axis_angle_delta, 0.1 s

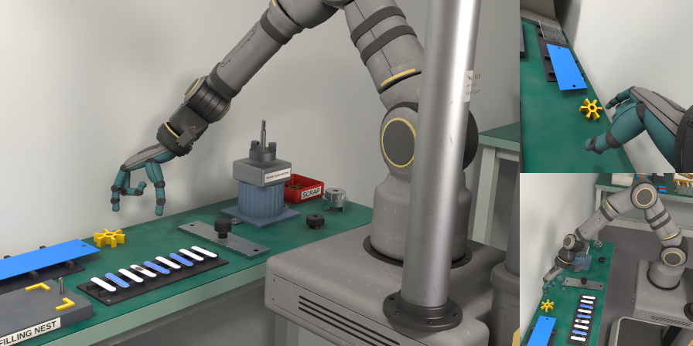R 504 168 858, -13 17 -98, 81 59 0, 42, tips 12 2 105, 13 77 105, 5 36 62. Base. Camera -483 821 1264, 70 -66 -28, -68 -73 3

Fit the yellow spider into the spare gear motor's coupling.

position: -0.2 0.4 0.1; rotation: -0.02 -0.01 -1.00 12.0; gripper: 4.2; thumb: 0.0 0.0 0.0; index: 0.0 0.0 0.0; middle: 0.0 0.0 -0.1
base: 0.0 0.0 0.0
